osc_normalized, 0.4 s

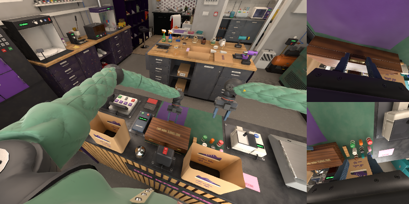R 695 -235 1115, -35 0 -94, 2 -100 0, 55. L 687 57 951, -65 2 -76, -3 -100 0, 49. Base. Head 19 45. Camera 146 23 1701, 66 23 -71, 32 -95 -1

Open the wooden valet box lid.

[0.000, 0.000, 0.000, 0.000, 0.000, 0.000, 0.00, -0.002, 0.001, -0.001, 0.003, 0.004, 0.000, 0.18, 0.000, 0.000, 0.000, 0.000, 0.000]
